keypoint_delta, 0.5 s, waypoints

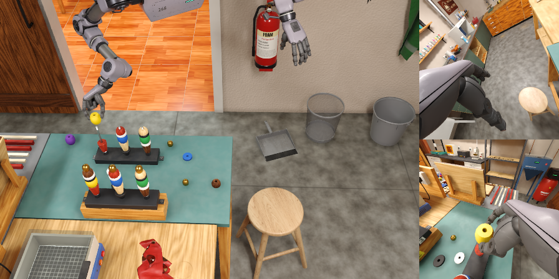R -545 1235 1299, 4 86 -50, -100 6 2, 25, tips 16 19 124, 23 72 126, 5 45 63, -12 43 55, -28 40 51. L 280 1048 1426, 0 100 0, -44 0 90, 96, tips 15 12 123, 26 -105 124, 5 -106 125, -16 -106 122, -40 -102 103. Base. Camera 1482, -3 73 68, 100 5 0

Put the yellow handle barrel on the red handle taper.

R499506483485501500515499499t501515497i499485497m500500500r500500500l500499500 L500500500 B500500500
